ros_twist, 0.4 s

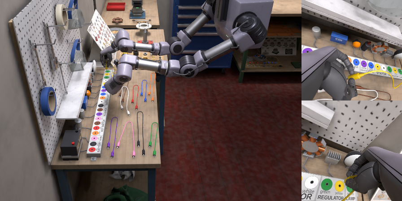R 699 -285 91, 5 0 -100, 85 -52 5, 3, tips 15 39 124, 21 57 125, 5 56 125, -12 43 56, -28 40 51. L 674 3 118, -29 -78 -56, -86 -4 51, 0, tips 15 -34 108, 22 -55 110, 5 -45 63, -12 -43 56, -28 -41 51. Base. Camera 764 1470 1000, -16 -81 -56, -98 19 0

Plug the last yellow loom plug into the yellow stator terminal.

right_twist: {linear: {x: 0.000, y: -0.001, z: -0.042}, angular: {x: 0.00, y: 0.00, z: 0.00}}
right_gripper: {position: 0.000}
right_thumb: {thumb_x: 0.000, thumb_y: 0.000, thumb_z: 0.000}
right_index: {index_x: 0.000, index_y: 0.000, index_z: 0.000}
right_middle: {middle_x: 0.000, middle_y: 0.000, middle_z: 0.000}
right_ring: {ring_x: 0.000, ring_y: 0.000, ring_z: 0.000}
right_little: {little_x: 0.000, little_y: 0.000, little_z: 0.000}
left_twist: {linear: {x: 0.000, y: 0.000, z: 0.000}, angular: {x: 0.00, y: 0.00, z: 0.00}}
left_gripper: {position: 0.000}
left_thumb: {thumb_x: 0.000, thumb_y: 0.000, thumb_z: 0.000}
left_index: {index_x: 0.000, index_y: 0.000, index_z: 0.000}
left_middle: {middle_x: 0.000, middle_y: 0.000, middle_z: 0.000}
left_ring: {ring_x: 0.000, ring_y: 0.000, ring_z: 0.000}
left_little: {little_x: 0.000, little_y: 0.000, little_z: 0.000}
cmd_vel: {linear: {x: 0.000, y: 0.000}, angular: {z: 0.000}}
